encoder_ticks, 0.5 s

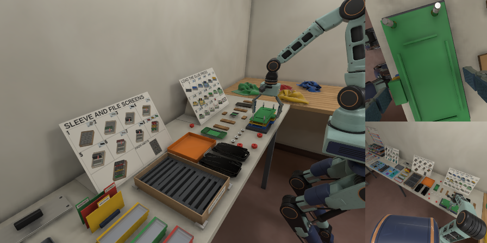R joints 37 14 38 126 -13 42 -81, 399 -20 885, 2 0 -100, 100 0 2, 122. Torso joints 280. Base. Camera 159 1088 1360, 55 -71 -44, -80 -59 -5
2473,2208,2476,3486,1904,2528,1125,122,280,0,0,2048

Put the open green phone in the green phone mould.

2479,2163,2485,3454,1952,2592,1137,122,280,0,0,2048
